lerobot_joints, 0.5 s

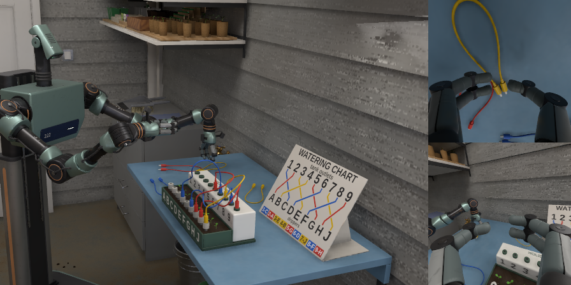R joints 52 -4 76 76 -76 39, 676 16 345, 28 96 0, 96 -28 0, 28, tips 0 -23 129, 12 22 130, -12 22 130. L joints 50 29 62 21 -113 130, 595 480 53, 0 -1 -100, 82 -58 1, 23, tips 0 21 129, 12 -19 130, -12 -19 130. Torso joints 659. Base. Camera 1704 -1625 842, -44 85 -28, 89 46 2
{"right_j1.pos": 52.1, "right_j2.pos": -3.8, "right_j3.pos": 76.2, "right_j4.pos": 76.4, "right_j5.pos": -76.5, "right_j6.pos": 39.2, "right_grip.pos": 22, "right_thumb_x.pos": 0.0, "right_thumb_y.pos": -22.9, "right_thumb_z.pos": 129.4, "right_index_x.pos": 11.5, "right_index_y.pos": 21.7, "right_index_z.pos": 130.4, "right_middle_x.pos": -11.5, "right_middle_y.pos": 22.1, "right_middle_z.pos": 130.2, "left_j1.pos": 49.6, "left_j2.pos": 29.2, "left_j3.pos": 61.5, "left_j4.pos": 20.6, "left_j5.pos": -113.3, "left_j6.pos": 130.3, "left_grip.pos": 18, "left_thumb_x.pos": 0.0, "left_thumb_y.pos": 20.7, "left_thumb_z.pos": 129.3, "left_index_x.pos": 11.5, "left_index_y.pos": -19.3, "left_index_z.pos": 130.5, "left_middle_x.pos": -11.5, "left_middle_y.pos": -19.4, "left_middle_z.pos": 130.5, "t1.pos": 658.6, "forward.pos": 0.0, "left.pos": 0.0, "turn_left.pos": 0.0}

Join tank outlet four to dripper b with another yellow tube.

{"right_j1.pos": 52.1, "right_j2.pos": -3.8, "right_j3.pos": 76.1, "right_j4.pos": 76.4, "right_j5.pos": -76.5, "right_j6.pos": 39.1, "right_grip.pos": 22, "right_thumb_x.pos": 0.0, "right_thumb_y.pos": -23.5, "right_thumb_z.pos": 129.2, "right_index_x.pos": 11.5, "right_index_y.pos": 21.8, "right_index_z.pos": 130.3, "right_middle_x.pos": -11.5, "right_middle_y.pos": 22.6, "right_middle_z.pos": 130.1, "left_j1.pos": 50.6, "left_j2.pos": 29.0, "left_j3.pos": 55.9, "left_j4.pos": 19.4, "left_j5.pos": -109.1, "left_j6.pos": 128.2, "left_grip.pos": 18, "left_thumb_x.pos": 0.0, "left_thumb_y.pos": 20.7, "left_thumb_z.pos": 129.7, "left_index_x.pos": 11.5, "left_index_y.pos": -19.2, "left_index_z.pos": 131.1, "left_middle_x.pos": -11.5, "left_middle_y.pos": -20.2, "left_middle_z.pos": 130.3, "t1.pos": 658.6, "forward.pos": 0.2, "left.pos": -0.2, "turn_left.pos": 0.0}
